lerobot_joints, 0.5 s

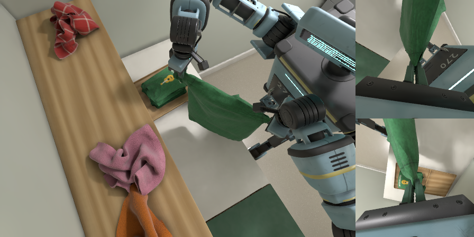R joints 140 50 -96 100 -69 103 -69, 467 -276 409, 1 1 -100, 87 50 1, 6. L joints 129 24 -74 117 -53 93 39, 288 35 408, -22 -13 -97, -84 -48 26, 5. Torso joints 451. Base. Camera 679 78 1044, -17 -30 -94, -88 47 0
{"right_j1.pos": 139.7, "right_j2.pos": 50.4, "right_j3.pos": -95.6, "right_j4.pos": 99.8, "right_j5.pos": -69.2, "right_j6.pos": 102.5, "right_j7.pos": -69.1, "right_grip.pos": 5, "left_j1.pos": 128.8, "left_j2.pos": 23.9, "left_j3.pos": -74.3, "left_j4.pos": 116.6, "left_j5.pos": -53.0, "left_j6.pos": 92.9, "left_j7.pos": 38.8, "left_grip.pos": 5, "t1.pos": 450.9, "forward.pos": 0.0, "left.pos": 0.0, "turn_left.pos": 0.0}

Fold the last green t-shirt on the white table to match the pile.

{"right_j1.pos": 133.3, "right_j2.pos": 52.2, "right_j3.pos": -99.0, "right_j4.pos": 105.0, "right_j5.pos": -76.9, "right_j6.pos": 90.3, "right_j7.pos": -67.6, "right_grip.pos": 3, "left_j1.pos": 124.3, "left_j2.pos": 25.4, "left_j3.pos": -81.6, "left_j4.pos": 123.1, "left_j5.pos": -66.4, "left_j6.pos": 89.7, "left_j7.pos": 39.2, "left_grip.pos": 3, "t1.pos": 449.7, "forward.pos": 0.0, "left.pos": -0.1, "turn_left.pos": 0.0}
